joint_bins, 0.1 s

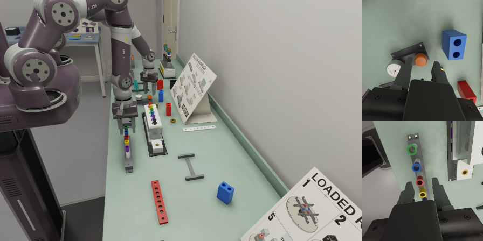R joints -22 37 24 124 0 -7 -62, 304 -90 909, 1 0 -100, 100 -10 1, 39. L joints 19 46 49 48 0 36 34, 494 336 871, 0 0 -100, 79 -61 0, 42. Torso joints 810. Base. Camera 241 -871 1436, 30 79 -53, 94 -34 4

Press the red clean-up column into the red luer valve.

128 128 128 128 128 127 128 107 128 128 128 129 128 127 164 114 128 128 128 128
